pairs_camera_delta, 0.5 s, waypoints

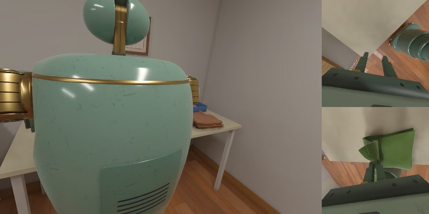R -240 139 983, -47 88 5, 72 35 59, 8. L -581 92 732, -12 94 32, 86 26 -44, 40. Base. Camera 564, 11 -94 -31

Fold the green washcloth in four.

R: position x=+23 y=+20 z=+22 rotation rx=-4.5 ry=-2.8 rz=+7.7 grip=-3 | L: position x=+0 y=+0 z=+0 rotation rx=-0.1 ry=+0.5 rz=+0.2 | base forward=+0 left=+0 turn_left=+0.0
